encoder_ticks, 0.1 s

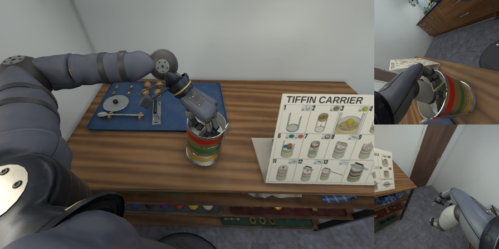R joints -42 48 113 129 86 -101 21, 208 -550 323, 35 -1 -94, 80 -52 30, 26, tips 15 26 124, 24 67 125, 6 67 125, -10 40 66, -21 39 59. L joints 90 66 -89 121 114 -55 -51, 422 156 157, 16 -9 -98, 10 99 -8, 16, tips 15 -31 125, 24 -63 126, 7 -62 125, -9 -40 64, -22 -39 58. Torso joints 627. Head 30 49. Camera 118 39 546, 57 33 -75, 50 -87 0
1565,2591,3332,3517,3022,900,2287,26,15,26,124,24,67,125,6,67,125,-10,40,66,-21,39,59,3072,2803,1038,3429,3346,1425,1468,16,15,-31,125,24,-63,126,7,-62,125,-9,-40,64,-22,-39,58,627,2387,2601

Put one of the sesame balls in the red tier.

1566,2591,3332,3517,3022,900,2286,26,15,25,124,24,66,125,6,67,126,-10,40,66,-21,39,59,3085,2804,1049,3430,3355,1411,1480,16,15,-32,125,24,-63,126,7,-63,125,-9,-40,66,-22,-39,59,627,2387,2601
